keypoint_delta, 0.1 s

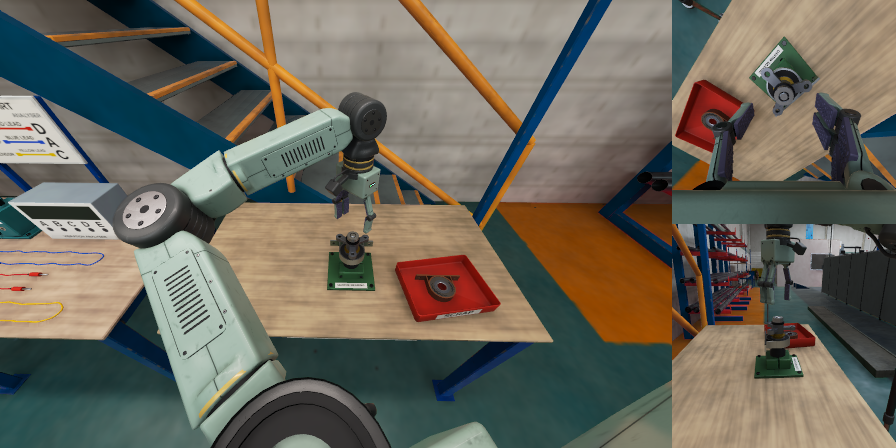R 46 377 430, 0 100 0, -69 0 72, 77. Base. Camera 602, 0 68 74, 100 0 0

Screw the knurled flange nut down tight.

R500492500507501495493501504
